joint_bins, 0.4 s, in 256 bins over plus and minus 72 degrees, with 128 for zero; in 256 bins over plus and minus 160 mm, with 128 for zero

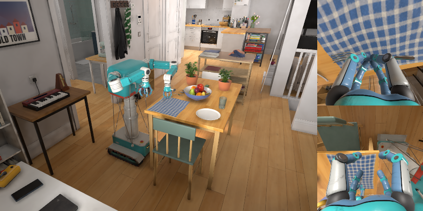R joints 86 68 -56 124 105 -99 -60, 372 -223 196, 0 0 -100, -73 68 0, 55, tips 0 -34 123, 34 0 123, 0 34 123, -34 0 123. L joints 90 36 -79 99 -90 83 23, 438 64 66, 0 -1 -100, 53 -85 1, 4, tips 0 9 121, 9 0 121, 0 -9 121, -9 0 121. Torso joints 327. Base. Camera 1305 -1604 931, -45 77 -45, 87 50 -1

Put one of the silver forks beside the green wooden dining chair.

128 128 128 128 128 128 128 112 128 128 128 128 128 128 128 128 128 128 128 128 126 114 125 110 125 125 146 0 128 128 128 128 128 128 128 128 128 128 128 128 128 128 128 128
